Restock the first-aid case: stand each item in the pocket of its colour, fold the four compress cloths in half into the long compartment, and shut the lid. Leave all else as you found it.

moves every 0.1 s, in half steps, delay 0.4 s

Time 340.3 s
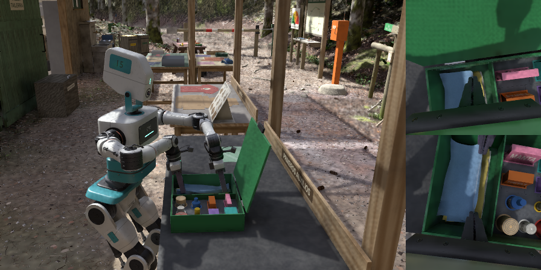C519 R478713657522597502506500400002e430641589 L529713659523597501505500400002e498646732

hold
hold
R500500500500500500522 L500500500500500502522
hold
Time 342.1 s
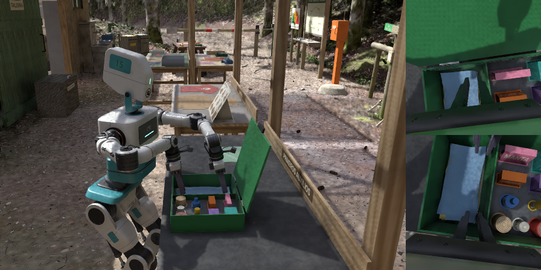C519 R478709654522597501506500400024e427640587 L528709656523597502505501400024e496645729

R497466518 L497466518
hold
hold
hold
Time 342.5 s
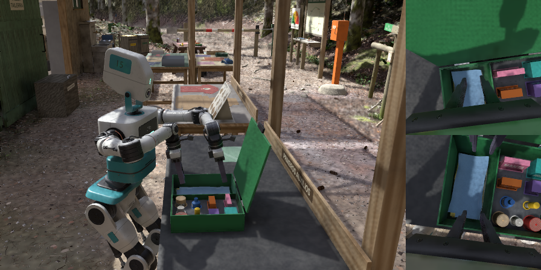C519 R477697659520598501506500400040e431631591 L528697662523597501505500400040e499638735

hold
B500500496
B500500488
B499500479
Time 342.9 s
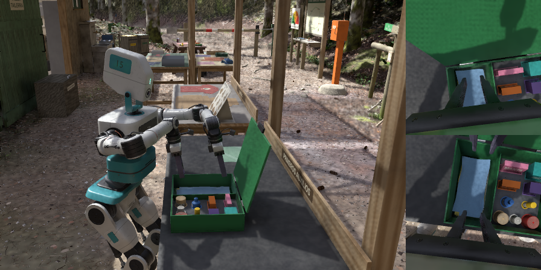C519 R477692662519598501506500400040e433629593 L527692664523597501505500400040e499636737

R500500498 B499500471
L498500498 B499500463
B499500455
B499500448
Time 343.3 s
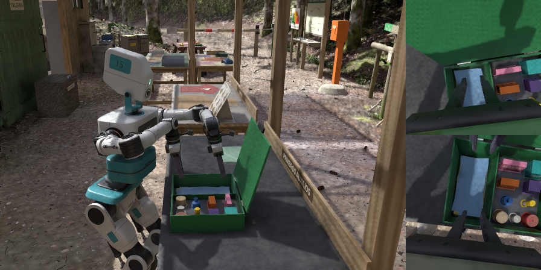C519 R476692660519598500503500400040e431629592 L526692661523597501503500400040e499636735

R498500500 B499500442
B499500436
B498500431
L498498498 B498500427
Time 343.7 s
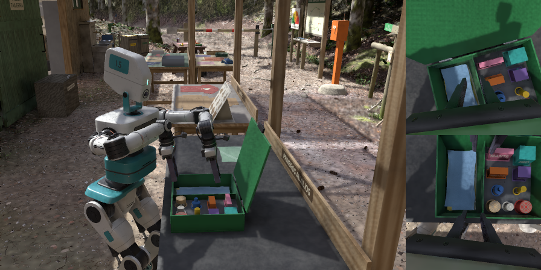C519 R468692651519598498491500400040e417629590 L518693646523597498491500400040e500636724

R498500500500502500500 B498500423
B498500421
B498501420
B499501419
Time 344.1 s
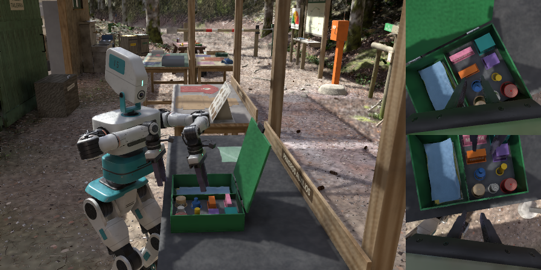C519 R453693638518598494471500404040e391629588 L501693624522597494471500404040e500636704

B499500419
B498500420
B498500422
B498500426
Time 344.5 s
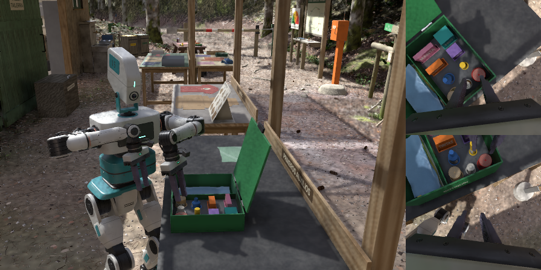C519 R431693628517598490448500415040e360629594 L475692602520597489449501414040e493636680

B498500430
B499500434
B499500439
R502500498 B499500446
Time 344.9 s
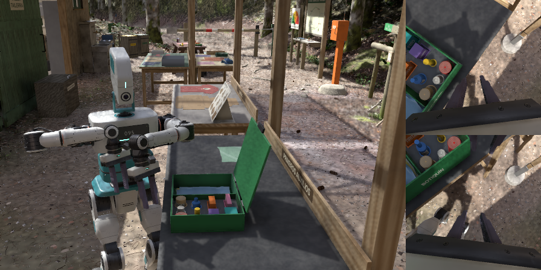C519 R409692623514598486429500430040e331629607 L444692587517597484429501429040e481636658

L502500500 B499500453
B499500460
B499500468
B499500476
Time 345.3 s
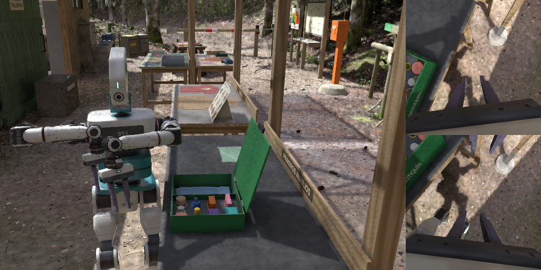C519 R390693622511598484417500445040e310629623 L418692580513597481417501444040e467636643

R502500500 L502500500 B500500485
R502500500500498500500 L504500501 B500500493
B495500499
B484500500
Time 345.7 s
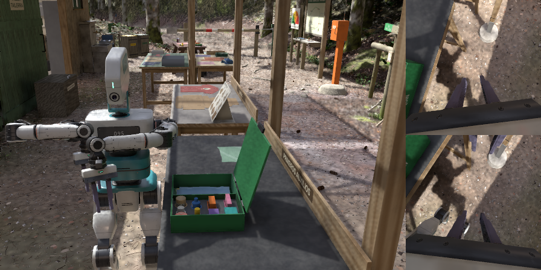C519 R379692624509598483411500455040e299629635 L402692579511597480411500454040e457636635

B470500500
B458500500
L500498502 B449500500
B443500500
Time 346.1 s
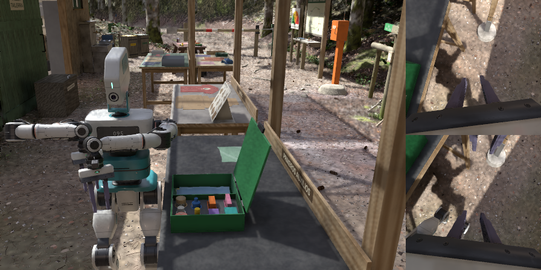C519 R377693625509598483410500456040e296629639 L400693580510597480410500456040e455636634

B439500500
B438500500
B441500500
B447500499
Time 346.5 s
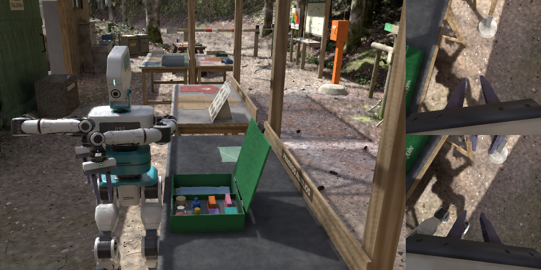C519 R376693645509598483410500456040e295629656 L398692599510597480410500456040e454636651

B455500499
B465500500
B478500500
B491500500
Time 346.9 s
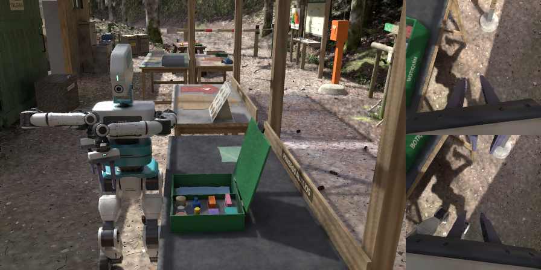C519 R374692672509598483410500456040e293629682 L396692626510597479410500456040e452636678

hold
hold
hold
hold
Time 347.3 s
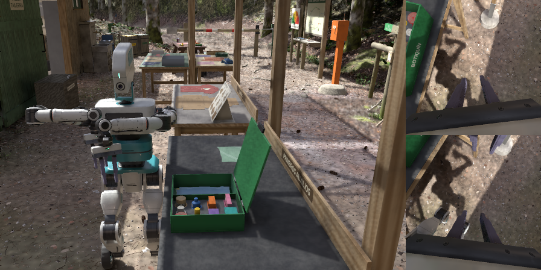C519 R373692686509598482410500456040e292629699 L395692640510597479410500456040e451636694

hold
hold
B500500501
B500500506
B500500513
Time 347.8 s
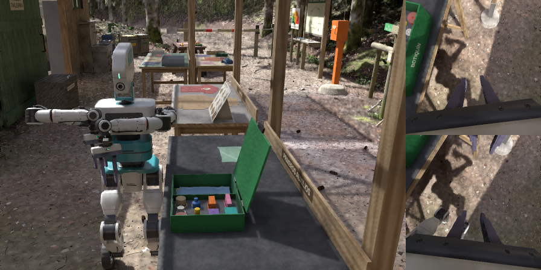C519 R373692685509598483410500456040e292629699 L395692639510597479410500456040e451636694

B500500521
L502500500 B501500529
B501500536
B501500542
R502500500 L502500500 B500500548
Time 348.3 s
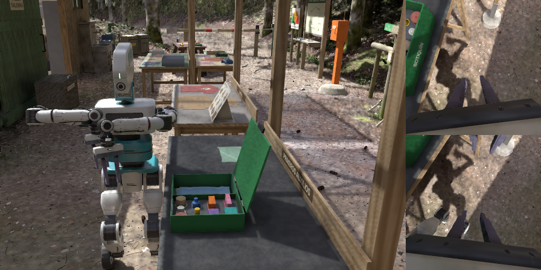C519 R375692684509598483412500453040e294629697 L399692640511597480411500454040e452636695

B500500554
B501500560
B501500565
B501500569
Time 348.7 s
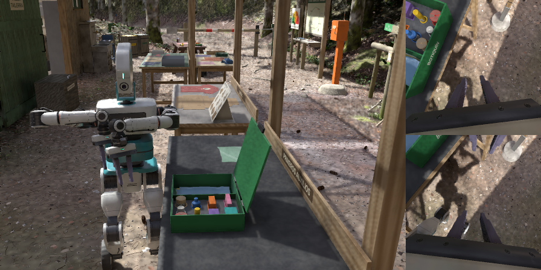C519 R387692683511598484418500443040e303629687 L415692641513597481417500444040e461636702

B501500573
B501500576
R502500500 L502500500 B501500578
B501500580
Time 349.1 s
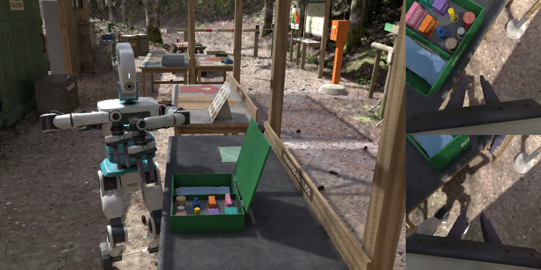C519 R405693683514598487430500429040e321629672 L441693648516597484429500429040e474636715

B501500582
B501500583
B502500583
B502500582
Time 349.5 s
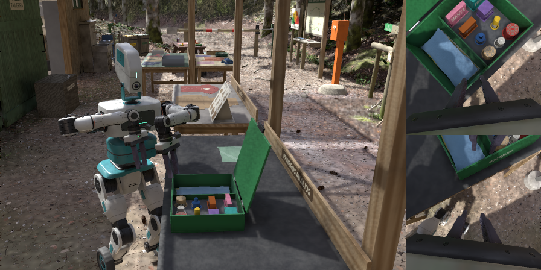C519 R427693689516598490448500414040e348629658 L471692663520597488448500415040e487636736

B501500580
B501500578
B501500576
B501500572
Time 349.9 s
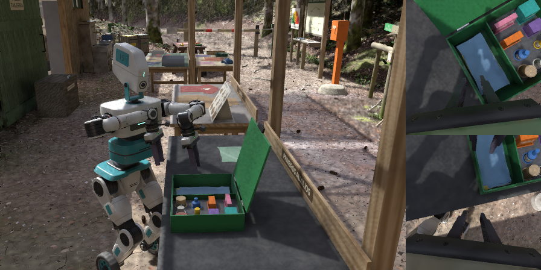C519 R449693700518598495472500404040e380629651 L498692686522597493471500404040e495636760

B501501568
B501501563
B501500558
B500500553
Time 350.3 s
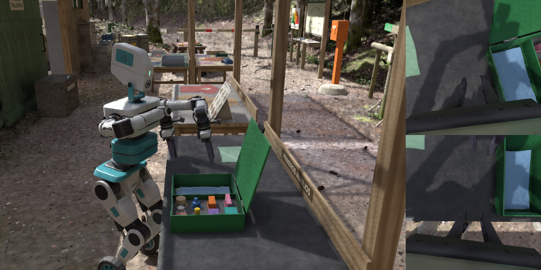C519 R466693715519598499495500400040e411629651 L517692713523597499495500400040e496636785

R498500498 L498500498 B500500547
B501500540
B501500533
L500500498 B500500527
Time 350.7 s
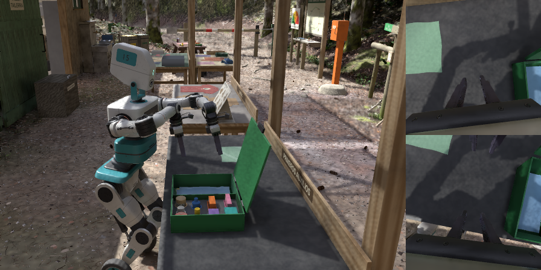C519 R477693730519598503514500401040e436629657 L527692738523597503514500401040e493636806

B500500520
B500500512
R500500498 L500500498
hold
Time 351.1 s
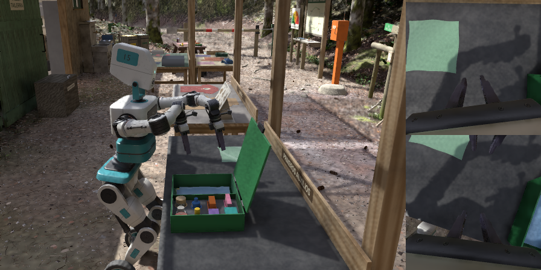C519 R482693740519598505525500403040e451629663 L531693753522597506525500403040e489636818

hold
hold
hold
B503500502
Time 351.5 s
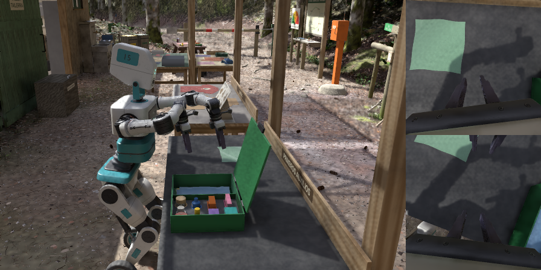C519 R483693743518598505528500404040e455629666 L531692757522597507528500404040e487636821

B510500505
B516500508
B513500506
hold
hold
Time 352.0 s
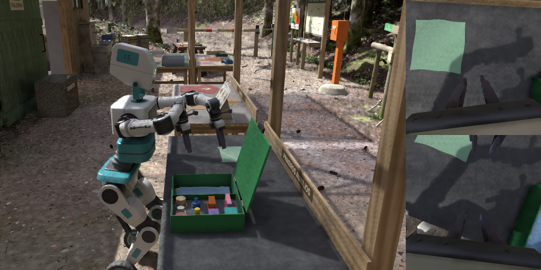C519 R483692743519598506529500404040e456629666 L532692758522597507528500404040e487636821

hold
hold
hold
hold
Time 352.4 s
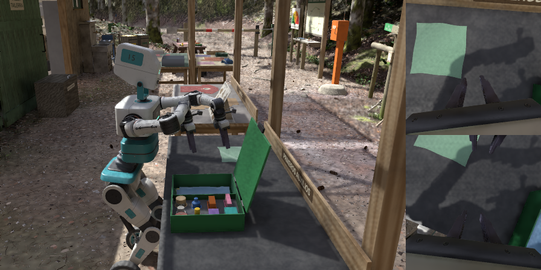C519 R488693744518598506530500405040e463629666 L537692759522597507530500405040e491636822

R516500535501504496500 L517502529501504496500
R534502571501508492500 L537502557501508494500
R542504586502510490500 L547504571501508492500
R540502584504510489500 L545504567501510492500
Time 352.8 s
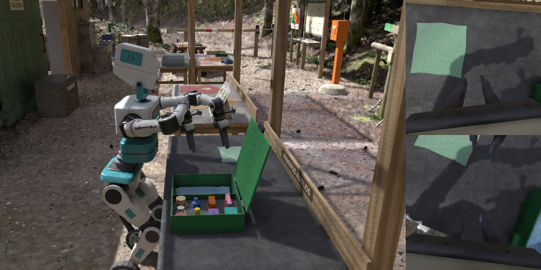C519 R488692744518598506530500405040e462629666 L536692759522597507530500405040e491636822

R539502582504508489500 L541502566503510492500
R540502584504508489500 L541502568502508490500
R540502584504510489500e523488579 L541502566502508490500
R541502582502510488500 L544502564501510492500
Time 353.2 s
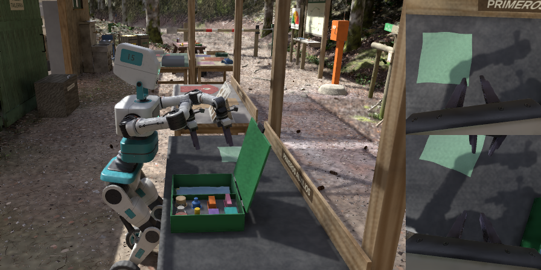C519 R495693758524597505524499403040e470628678 L544693771527596507525500403040e492636831

R545504579502508486500 L546504563501510492500
R550508576504508487500 L550510561502508490500
R557512571504508489500 L555514556502508488500
R562516565502508488500 L560516551502508488500
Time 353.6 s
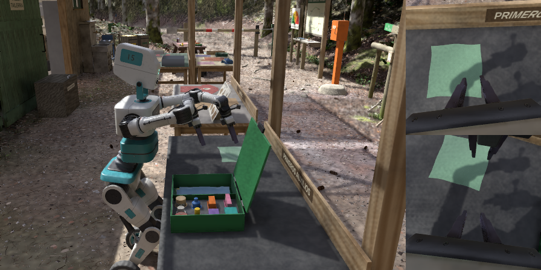C519 R504693776532595505517500401040e477626696 L554693785534594506518500402040e492637844

R564518564502508486500 L563518549502508488500
R561518557502508488500 L559518545502508488500
R539510535501504492500 L536510528
hold
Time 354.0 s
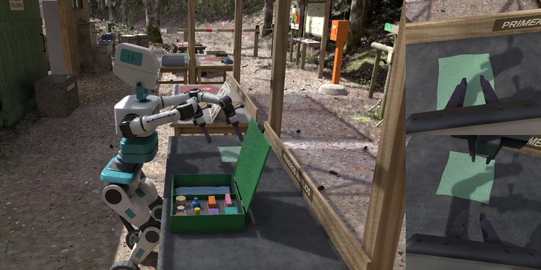C519 R516696793540591504511500401040e480627714 L565696798541591504511500401040e491639853

R500500498 L500498498
hold
hold
Re507524497
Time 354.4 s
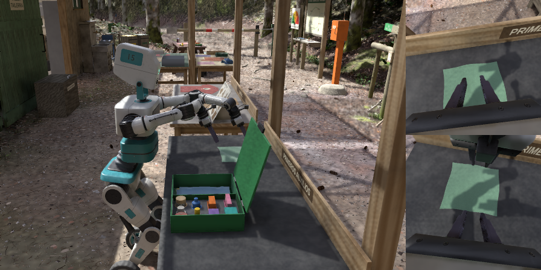C519 R526699803547588502506499400040e480631728 L575699806546588503506500400040e490642856

Re511544496
R502500500e509550493
R504502503e507550497 L502502500
R517520507e503544507 L517520507
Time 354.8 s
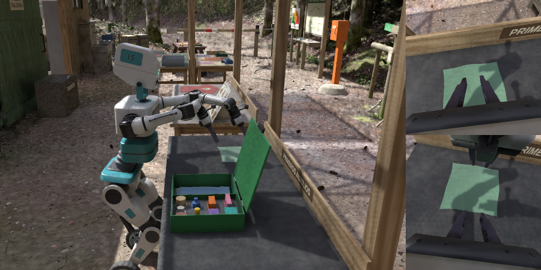C519 R526698802547588503506500400040e480631727 L575699806547588503506500400040e490642856

R536542514500500500500e500538524 L536542512
R550556519 L548558516
R549558521500502500500 L550558515498502500500
R540552515 L539552511
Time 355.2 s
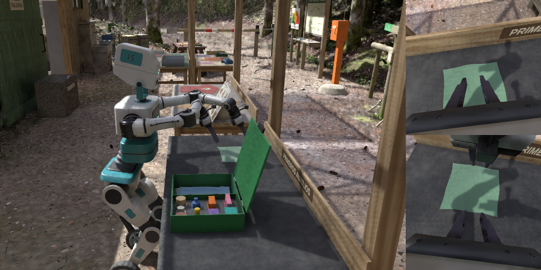C519 R526699803547588503506500400040e482641726 L576699806547588503506500400040e490642856

R527548509 L529546507
R520544503 L520544503
R514540502 L514542500
R508528501 L510528502
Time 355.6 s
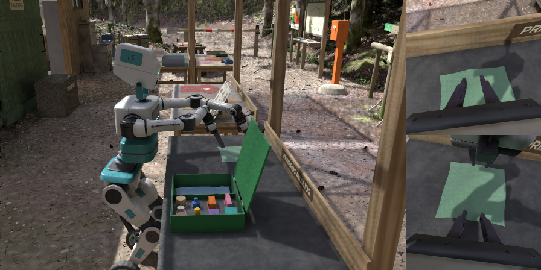C519 R536711806546589502505500400040e481649733 L586711809546589502506499400040e492648850

hold
R500500500502500500500
hold
hold
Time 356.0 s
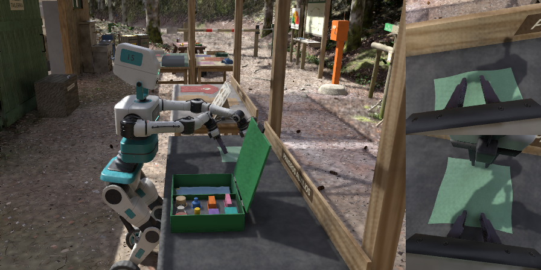C519 R540720807546589502505500400040e480654737 L590721810546589502505499400040e493654845

R500502500 L500502500
R500504500 L500504500
R500504500 L500506500
R500504500 L500506500
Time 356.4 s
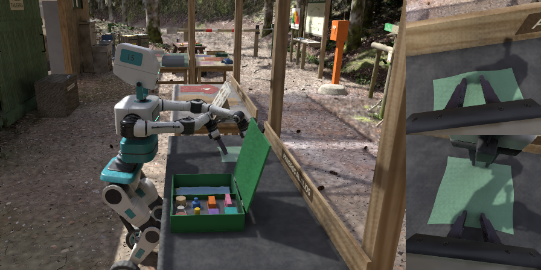C519 R540721807546589503505501400040e480655736 L590721810547588502505499400040e493654844

L500504500
R500502500 L500504500
R500504500 L500506500
hold
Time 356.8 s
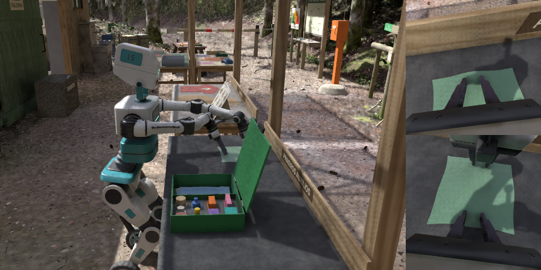C519 R540722807546589503505501400040e480655736 L590722810547588502506499400040e493655844

R500506500 L500508500
hold
hold
L500510500500500502500
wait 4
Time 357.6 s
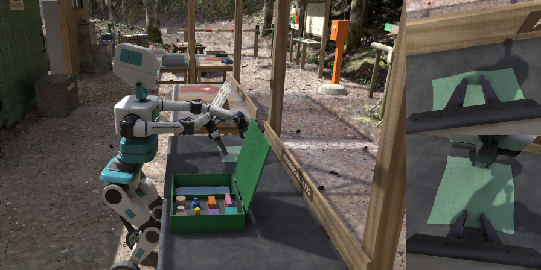C519 R540722807547588503505500400040e480655736 L590722810547588502506500400040e493655844

hold
L500508500
hold
R500506500500500502493 L500508500500500502494
L500510500
hold
L500508500500500500500
hold
L500510500
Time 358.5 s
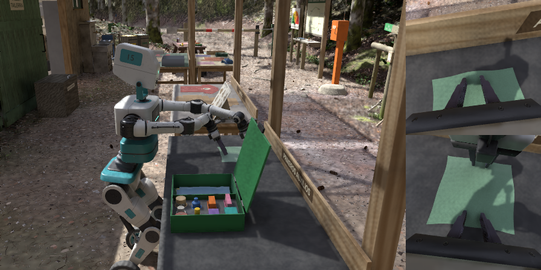C519 R540722807547588503505500400040e480655737 L590722810546589502506500400040e493655844

R500506500500500500496 L500510500500500502495
hold
hold
hold
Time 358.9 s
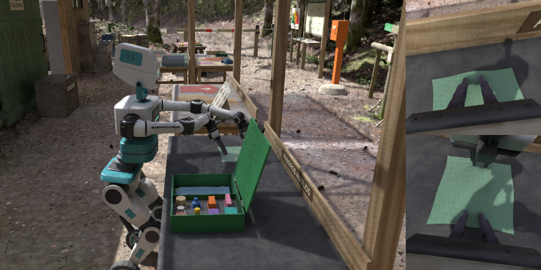C519 R540722807547588503505500400034e480655737 L590722810547588503506500400034e493655844

R502506500500500502495 L500508500500500500495
hold
hold
R500506500 L498510500
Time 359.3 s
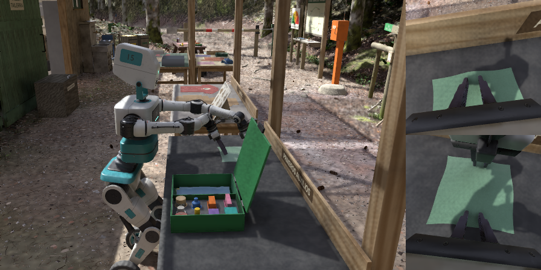C519 R540722807547588503505500400030e480655737 L590722810546589502506500400030e493655844

R500506500500500500495 L498510500500500502495
hold
hold
hold
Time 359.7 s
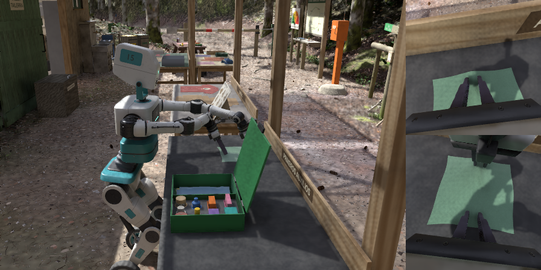C519 R540722807546589503505500400026e480655737 L590722810547588503506500400025e493655844

R502506500500500502495 L500510498500500502495
hold
R500508500
hold
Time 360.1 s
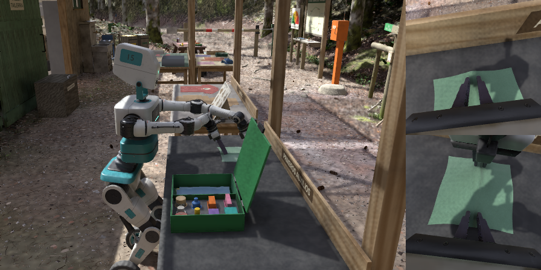C519 R540722807547588503505500400021e480655737 L590722810547588503506500400021e493655844

R500506500500500500495 L498510498500502500495
hold
L500510500500500502500
hold
R502508500500500502495 L500510500500500502495
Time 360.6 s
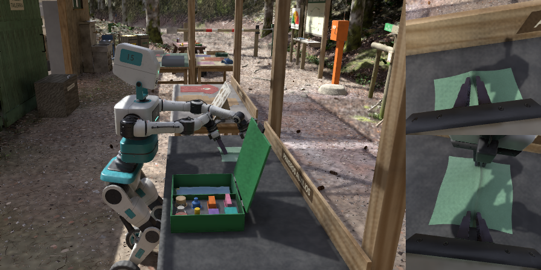C519 R540722807547588503505500400017e480655737 L590722810546589503506500400017e493655843

hold
R500508500500500500497 L498510500500500500497
R500506500
L500512500
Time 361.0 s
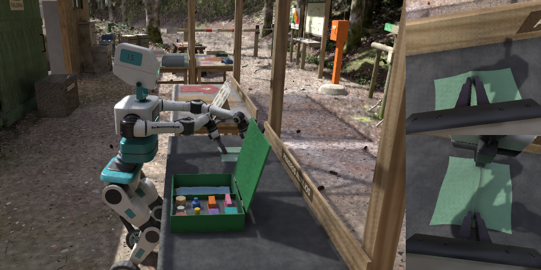C519 R540722807547588503505500400012e480655737 L590722810547588502506500400012e493655844

hold
R500508500 L500512500500500502497
hold
hold
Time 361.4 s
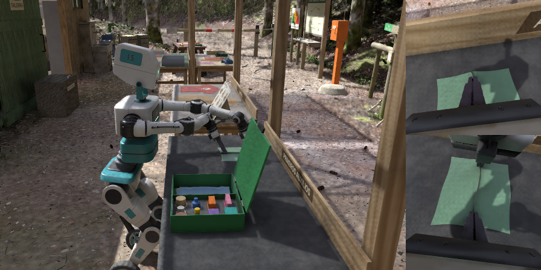C519 R540722807547588503505500400002e480655737 L590722810547588502506500400002e493655844

hold
R500492500 L498492500
R498474500499500504500 L498474500502502502500
R498460500 L498458500
R498458500 L496456499
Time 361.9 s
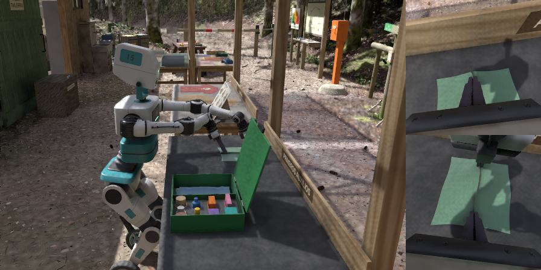C519 R540722807547588503505500400002e480655737 L590722810547588502506500400002e493655844

R498458500 L498458500
R498458500 L498458500
R496452499 L494452499
R494448499 L492448499
